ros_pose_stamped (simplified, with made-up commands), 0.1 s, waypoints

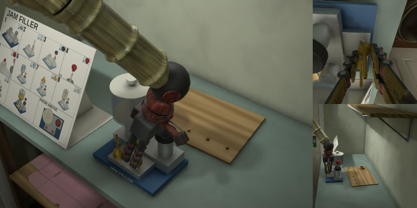R 632 -61 90, -13 32 -94, -93 -37 0, 24. Camera 282 -686 810, 44 66 -62, 83 -55 0
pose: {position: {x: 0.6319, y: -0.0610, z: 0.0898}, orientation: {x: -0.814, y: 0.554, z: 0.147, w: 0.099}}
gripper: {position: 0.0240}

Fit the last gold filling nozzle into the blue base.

pose: {position: {x: 0.6369, y: -0.0570, z: 0.0838}, orientation: {x: -0.814, y: 0.554, z: 0.147, w: 0.098}}
gripper: {position: 0.0192}
